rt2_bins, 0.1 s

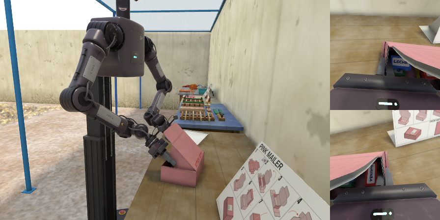R 381 -152 102, 80 -3 -60, -4 -100 -1, 2. L 388 75 102, 80 -3 -60, -2 -100 1, 2. Base. Camera 587 -1016 520, -28 94 -19, 96 29 2

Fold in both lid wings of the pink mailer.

0 128 128 128 128 127 128 255 128 128 128 128 128 128 255 128 128 128
